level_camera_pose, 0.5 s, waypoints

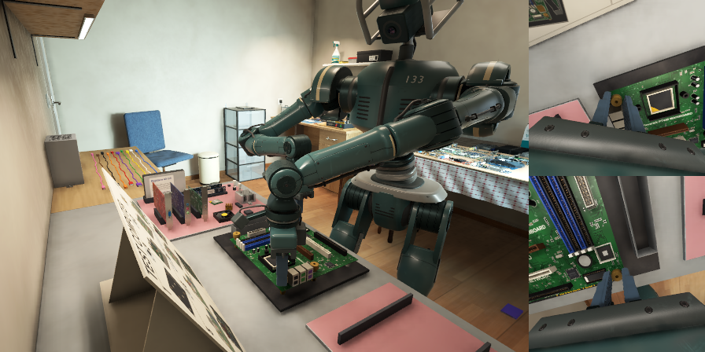R 93 386 816, 1 100 0, -46 0 89, 19. L 38 386 535, 1 100 0, 1 0 100, 23. Base. Camera 443, 0 31 95, 100 -1 0
R523597454501600500454500589019 L510596384501600500501500600023 B500500500

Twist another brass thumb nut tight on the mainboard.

R523597454501600500454501589011 L510597383501600500458500591013
